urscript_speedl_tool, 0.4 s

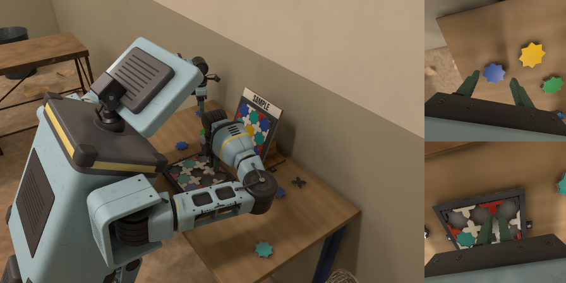R 6 830 939, 0 100 0, 58 0 -81, 15. L -57 837 1369, 0 100 -1, 16 -1 -99, 67. Base. Camera 878, 0 60 80, 100 0 0

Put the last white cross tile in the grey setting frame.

speedl(in_tool([-0.006, -0.008, 0.001, 0.02, 0.00, 0.05]), a=5) # right
rq_move(232) # right
speedl(in_tool([-0.001, -0.008, 0.005, 0.00, 0.00, 0.01]), a=5) # left
rq_move(99) # left
set_base([0.000, 0.000, 0.000])
